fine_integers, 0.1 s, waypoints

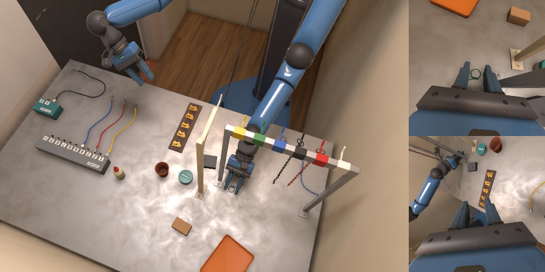R 699 -122 279, -9 64 -77, 62 -57 -54, 36. L 733 318 18, 70 21 -68, 28 -96 0, 33. Base. Camera 1061 459 1119, -35 -30 -89, -65 76 0
69906,-12207,27911,-23023,-8421,-1926,3565,73332,31801,1843,-27503,-3978,-12002,3278,0,0,0

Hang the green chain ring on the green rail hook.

69949,-12189,27966,-22969,-8464,-1919,3565,73383,31857,1699,-27506,-4010,-11942,2573,-55,13,-1
